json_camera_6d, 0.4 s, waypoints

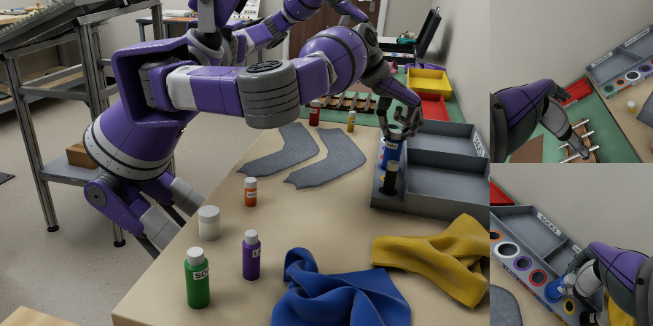R 339 -69 897, 4 90 43, 99 3 -15, 18, tips 15 30 124, 24 63 125, 6 64 125, -10 43 56. L 334 -363 1241, 0 90 45, -97 -12 23, 96, tips 15 12 123, 21 -106 124, 4 -106 125, -12 -107 122. Base. Camera 455, 0 -89 -45
{"right": {"position": [0.339, -0.069, 0.897], "rotation": [0.152, -0.433, 0.888, 0.988, 0.034, -0.152], "gripper": 0.018, "thumb": [0.015, 0.030, 0.124], "index": [0.024, 0.063, 0.125], "middle": [0.006, 0.064, 0.125], "ring": [-0.010, 0.043, 0.056]}, "left": {"position": [0.334, -0.363, 1.241], "rotation": [-0.259, 0.430, -0.865, -0.966, -0.117, 0.231], "gripper": 0.096, "thumb": [0.015, 0.012, 0.123], "index": [0.021, -0.106, 0.124], "middle": [0.004, -0.106, 0.125], "ring": [-0.012, -0.107, 0.122]}, "base": [0.000, 0.000, 0.000]}

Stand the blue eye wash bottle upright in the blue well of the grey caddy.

{"right": {"position": [0.339, -0.063, 0.900], "rotation": [0.152, -0.425, 0.892, 0.987, 0.018, -0.159], "gripper": 0.003, "thumb": [0.016, 0.047, 0.119], "index": [0.023, 0.054, 0.122], "middle": [0.006, 0.055, 0.121], "ring": [-0.010, 0.042, 0.056]}, "left": {"position": [0.334, -0.363, 1.241], "rotation": [-0.259, 0.430, -0.865, -0.966, -0.117, 0.231], "gripper": 0.096, "thumb": [0.015, 0.012, 0.123], "index": [0.021, -0.106, 0.124], "middle": [0.004, -0.106, 0.125], "ring": [-0.012, -0.107, 0.122]}, "base": [0.000, 0.000, 0.000]}
